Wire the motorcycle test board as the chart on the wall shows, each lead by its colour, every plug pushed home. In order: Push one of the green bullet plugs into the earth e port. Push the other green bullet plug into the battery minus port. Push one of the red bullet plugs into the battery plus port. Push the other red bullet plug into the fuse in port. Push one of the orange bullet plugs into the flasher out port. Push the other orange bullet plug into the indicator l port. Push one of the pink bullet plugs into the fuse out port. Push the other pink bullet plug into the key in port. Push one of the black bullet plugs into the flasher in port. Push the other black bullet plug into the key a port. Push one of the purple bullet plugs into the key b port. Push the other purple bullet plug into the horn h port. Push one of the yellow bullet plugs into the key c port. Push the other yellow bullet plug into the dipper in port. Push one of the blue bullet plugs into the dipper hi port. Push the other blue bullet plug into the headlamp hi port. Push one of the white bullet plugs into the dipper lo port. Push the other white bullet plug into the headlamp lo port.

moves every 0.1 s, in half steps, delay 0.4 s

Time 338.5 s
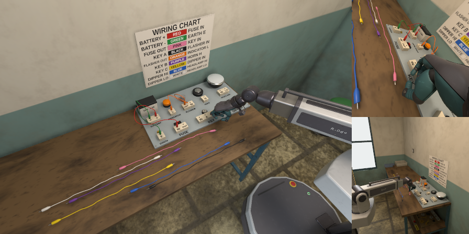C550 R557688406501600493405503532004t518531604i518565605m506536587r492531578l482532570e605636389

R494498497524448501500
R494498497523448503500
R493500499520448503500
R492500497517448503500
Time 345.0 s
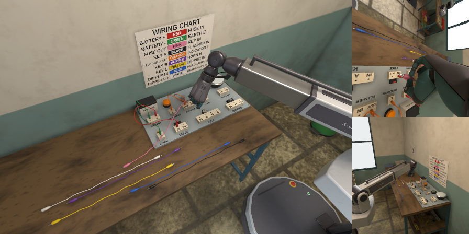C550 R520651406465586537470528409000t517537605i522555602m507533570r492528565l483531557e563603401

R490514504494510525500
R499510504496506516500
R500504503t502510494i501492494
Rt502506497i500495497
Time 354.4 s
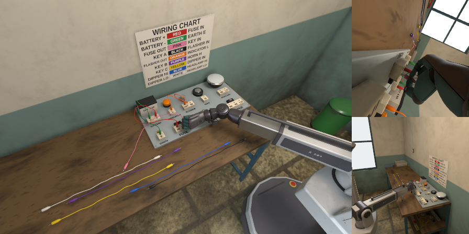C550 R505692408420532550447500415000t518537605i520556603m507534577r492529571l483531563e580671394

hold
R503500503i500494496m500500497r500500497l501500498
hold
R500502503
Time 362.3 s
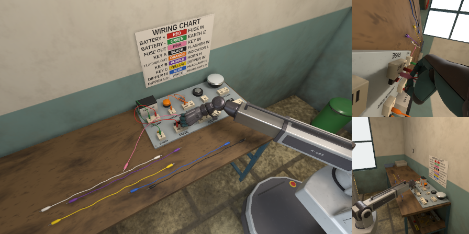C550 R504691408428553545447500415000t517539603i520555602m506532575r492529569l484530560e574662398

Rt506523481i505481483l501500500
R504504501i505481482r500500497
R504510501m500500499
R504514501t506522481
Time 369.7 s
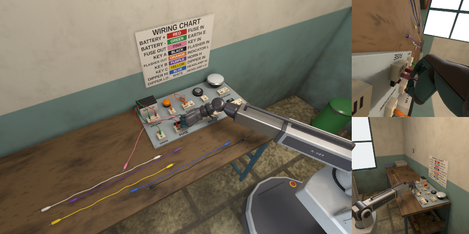C550 R504693408429554545447500415000t515538604i520554601m507532570r492529564l483531557e574664397

hold
hold
R499512504t507524481i504481486m500500499
R500504503t507520485i504484489r499500498l500500499
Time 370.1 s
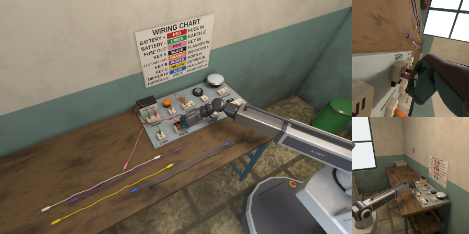C550 R504693408428553545446499416000t514539604i520554600m507532570r492529564l483531557e574664398

R500500503500500500500t506516489i503487493
R500500503499500499500t505512492i502490495m500500499
R500498503500500497500t503509495i501493498
R500494503500500497500t503507495i501495498l501500501
Rt503506496i501496499
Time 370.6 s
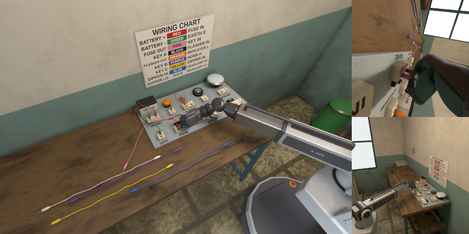C550 R504693408429554545447500415000t514539604i520554600m507532570r492529564l483531556e574664397

Rt502506496m500500501
Rt501505496i500497499r500501500l501500502
Ri500497499m500500503l501500503
Rt501504497r500501501l500500502
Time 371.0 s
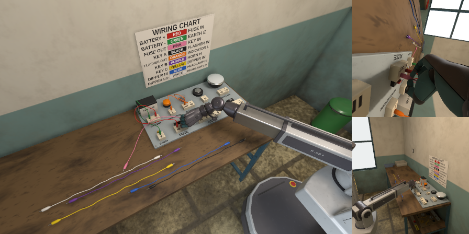C550 R504693408430555545447500415000t516537605i520554601m507532569r492528563l483531555e574662397

Rt501502498i500500501m500501506r500500503l500501503
Rt501498499i499506502m500501506l500500508
Rt500495500i498510503m500503512r499501510l500500508
Rt499494500i498509502r499502507l500501510
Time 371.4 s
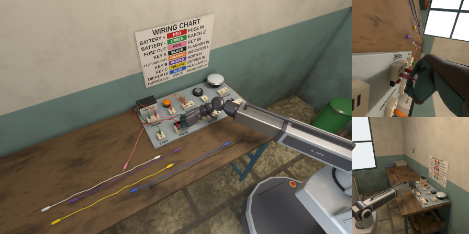C550 R504692408430555545447500415000t517537605i520554602m507532571r492529564l483531557e574662397

Rt500495500m500502506r499502505l500501507
Rt500498499m499501503r500501503
Rt500500499m499501503r500500502
R503498500499500499500r500500502l500501502
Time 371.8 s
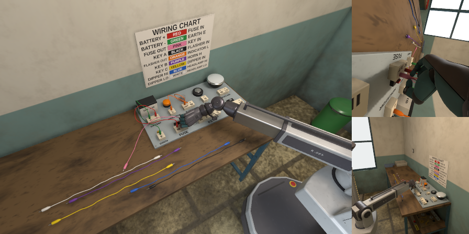C550 R504692408430555545447500415000t518534605i519561604m507534581r492529572l482531564e574662397

R511492494
R523482489497500497500
R532460484496500493500i500499500
R535438482494500492500
R525426486493500490500
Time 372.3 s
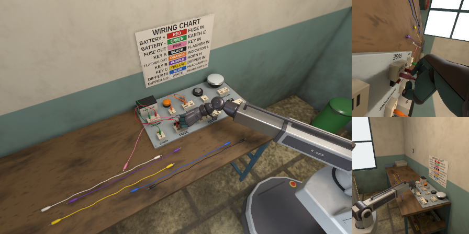C550 R504692408430556544447500415004t517531604i518565605m506536586r491531578l482532569e574662397

R516432493493500490500
R506458500
hold
hold
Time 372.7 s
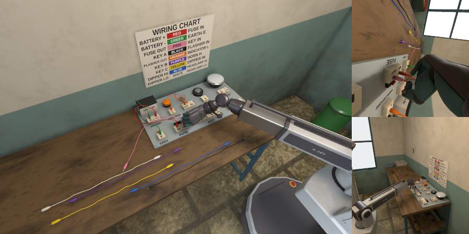C550 R510684404432560543447500415004t517531604i518565605m506536587r491531578l482533570e578654395

hold
R501490501
R499478499
R486466492
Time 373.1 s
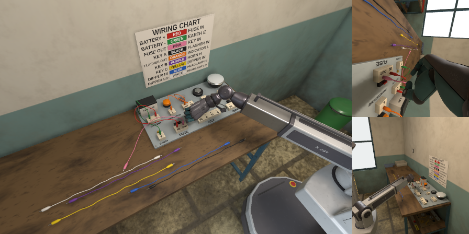C550 R512675403435564541447500415004t517531604i518564605m506536587r491531578l482533570e578644395

R473462482
R465464476
R463468475
R477480486
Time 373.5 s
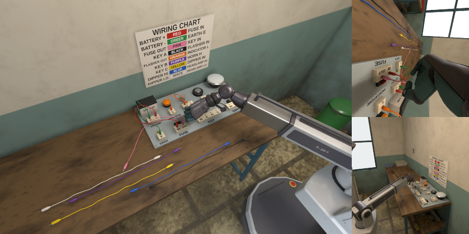C550 R512674403435564541447500415004t517531604i518564605m506536587r491531578l482533570e578642394

hold
hold
hold
B500503500
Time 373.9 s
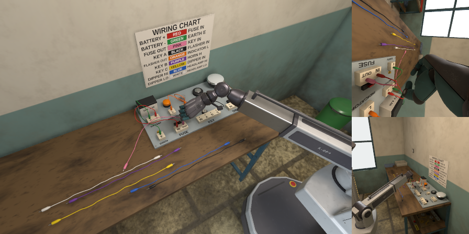C550 R505666398435564541447500415004t517531604i518564605m506536587r491531578l482533570e572636391

B499511500
B498523500
B497535500
B497544500
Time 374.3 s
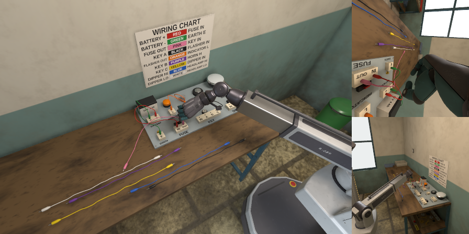C550 R504665397435564541447500415004t517531604i518564605m506536587r491531578l482533570e571635390

B497550500
B496554500
B496555499
B496552499
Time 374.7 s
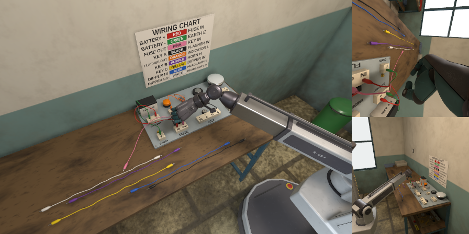C550 R494665392435564541447500415004t517531604i518564605m506536587r491531578l482533570e563635386

B497546500
B497538500
B498528500
B499516500
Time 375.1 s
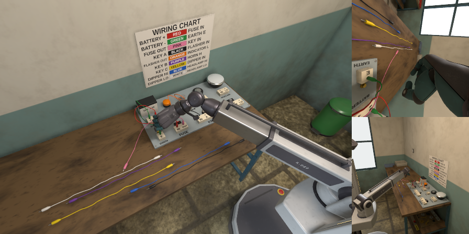C550 R476665382435564541447500415004t517531604i518564605m506536587r491531578l482533570e543635375

hold
hold
hold
hold
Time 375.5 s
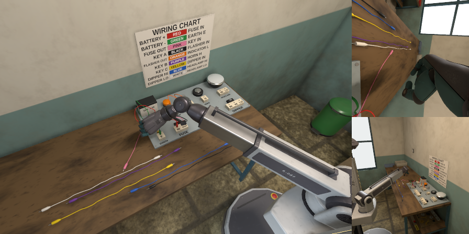C550 R460665374435564541447500415004t517531604i518564605m506536587r491531578l482533570e528635368

R493500496494510492500
R489498494490522482500
R482498490486532475500
R479500487480538472500
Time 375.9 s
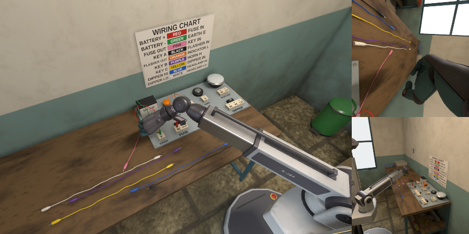C550 R460665374435564541447500415004t517531604i518564605m506536587r491531578l482533570e527635367

R479500487477540472500
R479500484476542473500
R477502486473542473500
R476506484470542476500
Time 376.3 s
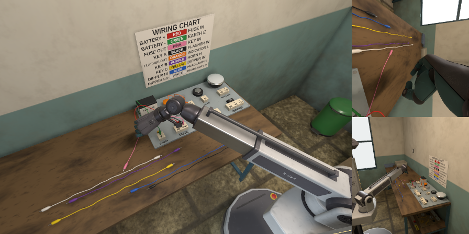C550 R458665372453576545433502426004t517531604i518564605m506536587r491531578l482533570e521631363

R476510484467542479500
R475514483467542482500
R475520483467542485500
R475528483466544486500
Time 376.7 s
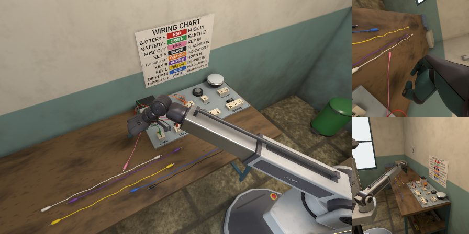C550 R454666369479589541416505446004t517531604i518564605m506536587r491531578l482533570e509625358

R475538483463544489500
R476546484463544492500
R477560483463544494500
R476574482463542497500
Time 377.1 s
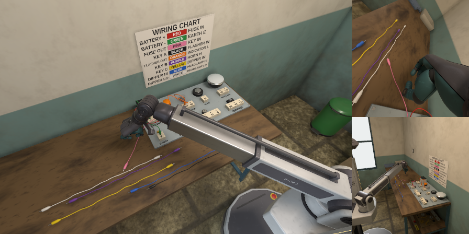C550 R449671364505598517403509477004t517531604i518564605m506536587r491531578l482533570e497624357

R475584480466540500500
R472586480472536503500
R476572482480526503500
R483554486487514501500
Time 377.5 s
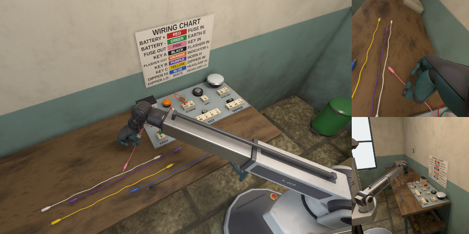C550 R444682359512598487401513507004t517531604i518564605m506536587r491531578l482533570e489632359

R490534493493508501500
R494516497
hold
hold
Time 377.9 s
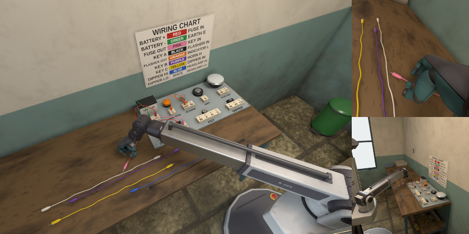C550 R438699354506594467405515526004t517531604i518564605m506536587r491531578l482533570e486649359

hold
hold
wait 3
R494508483500498506500
R487522465501496510500
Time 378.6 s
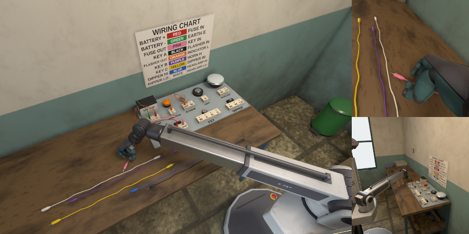C550 R437702353505594465405515528004t517531604i518564605m506536587r491531578l482533570e485654358

R487534467501496510500
R491536480501498507500
R497530492
R500520497
R503514500
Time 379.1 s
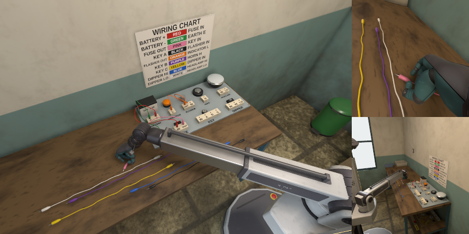C550 R434705348501594466404511527004t517531604i518564605m506536587r491531578l482533570e485657355

Rt500503500i500499502
Rt500505500i500498502
Ri500498502
Ri500497501
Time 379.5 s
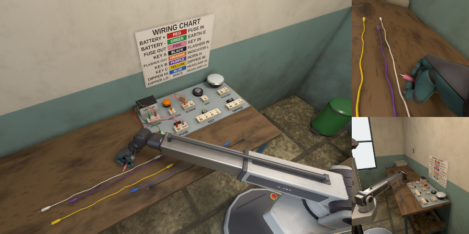C550 R433710346498594466404508526003t517531604i519563602m506536587r491531578l482533570e486662352

Rt500503501i500497501
Rt500502501i500500502
Rt500501500i500500501m500500499r500500499l501500500
Rt500503499i500498500m501499496r500499496l501499497
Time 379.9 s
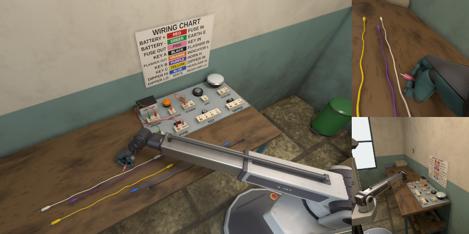C550 R433710346499594466404508526000t518534603i519560602m506536587r491531578l482533570e486663352

Rm501498496l502499496
R501510501t500504499i500496500m500498496r500499496
Rm500498496r500499496l502499496
Rm500498496r500499496l501499496
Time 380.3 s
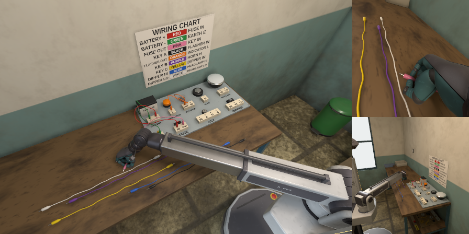C550 R434710346499594466404508526000t518535603i519558602m506536586r491531578l482533570e486663352

Rm500499496r500499496l501499496
Rt500506497i501494497m500499496r500499496l501499496
R501506501t500508496i502492496m500499496r500499496
R501504501m500499496r500499496l500500498
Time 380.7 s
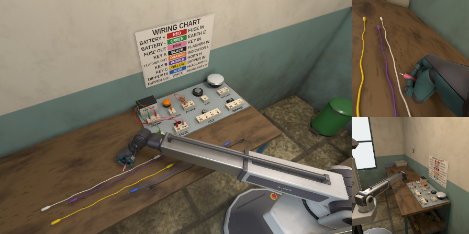C550 R433710346499594466404508526000t518537603i519558602m507533581r492530574l483531564e485663352

R501502501t500508496i501491496m500499496r500499496l500501498
Rm500500497r500500496
R501502501
R501500501m500501498r500500497l500500499
R501494501
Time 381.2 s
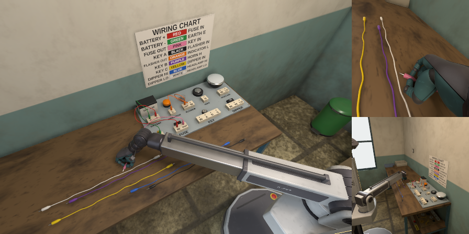C550 R434710346499594466404508526000t518537603i521557602m507532575r492528569l484530559e486663352

R503484503500498500500m500501498r500500497
R506470506503498500500t501507496i502493496m500500498
R514450508507492499500t500503497i501496497
R525428514513484499500t500502498i501497498r500501498
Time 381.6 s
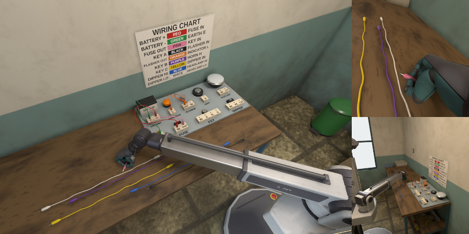C550 R433710346499594466404508526000t518537603i519557603m507532572r492528566l483531557e486662352

R540410520518478499500
R552400524524472499500
R562400528527468499500t500503497i501495497
R569404532530468499500t500504497i501494497
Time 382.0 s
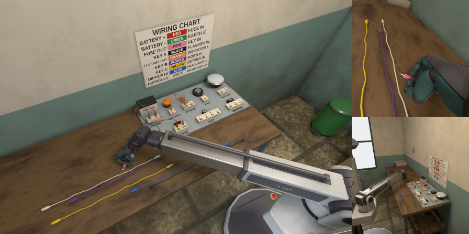C550 R435704347500595469403508524000t518537604i520557603m507532570r492528565l483531556e486656352

R581414538530468501500t500505497i501493496
R592430544530466504500t500507496i501492495
R601452546528468506500t501508495i501491494
R609472549525470506500
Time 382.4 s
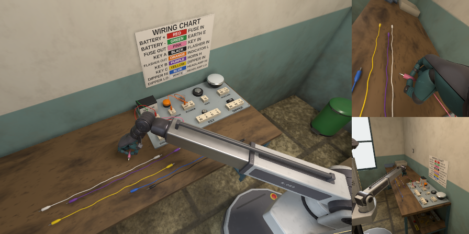C550 R445684352505599486400506506000t518537604i520558603m507532570r492529564l483531556e494637353

R613488551523472506500t501510494i502490494
R613496554523474506500
R613500554521476507500
R615500552520476508500
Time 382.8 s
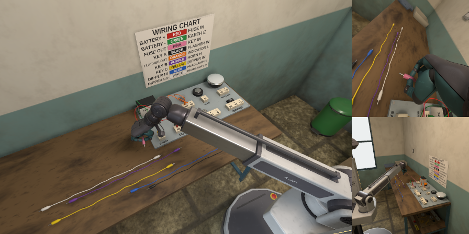C550 R464669361503600509402504483000t518537604i519557603m507532570r492529564l483531556e512624356

R613500554521476510500
R613502556520476511500
R606502566520474511500
R592500580520474514500
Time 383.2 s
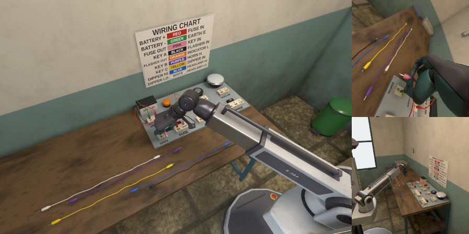C550 R488667372494596526406503465000t517537604i521556602m507532569r492529564l483531556e537624361

R572500597520474514500
R554502610517476514500t502511493i500492496
R540506619517476514500t502509494i499493497
R533514620517474517500t502506496i499496498
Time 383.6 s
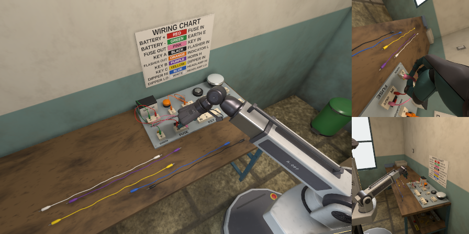C550 R509667382481591536413502451000t517537604i521556602m507532569r492529564l483531556e562627368

R526534605517474520500t502505496i499497498
R520566579517476520500i501497498
R513584549513480516500
R507582521507488510500t500504497
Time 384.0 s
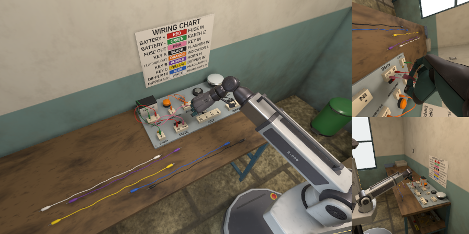C550 R523667406462581544426501433000t517537604i521556603m507532569r492529564l483531556e576631387

R501564504t500505497i501494497
R501538499
R500520500t501506497
R501512501t500505497i500495498
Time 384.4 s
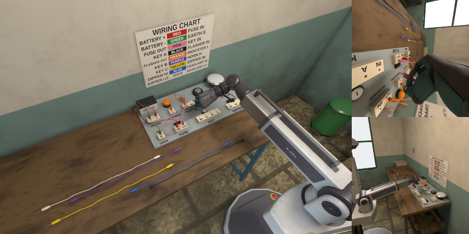C550 R527678423443570544439500421000t519538604i519558603m507532569r492529564l483531556e583645405

R501508501
hold
Rm500500501
hold
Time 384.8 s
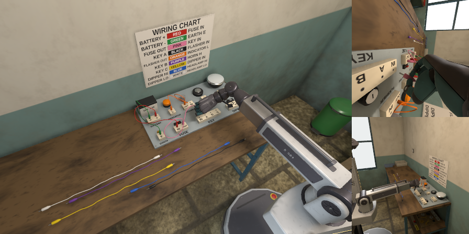C550 R527688424441568543440500420000t518537604i520557603m507532569r492529564l483531556e584654405

hold
R499510499503500500500
R496520499504500499500
R496518499
R500512500
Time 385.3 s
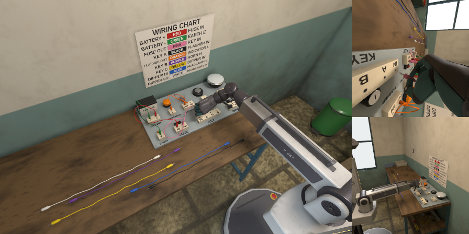C550 R527689424441568543440500420000t518537604i519557604m507532570r492529564l483531556e584655405

hold
hold
hold
hold
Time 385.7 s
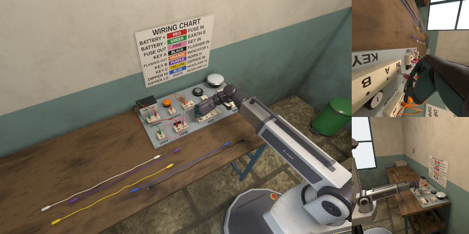C550 R526692423442568545440502420000t518537604i519557604m507532570r492529564l483531556e583657404

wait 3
R501502501
hold
hold
R503500500499500507500i501494496
R507498499496500513500
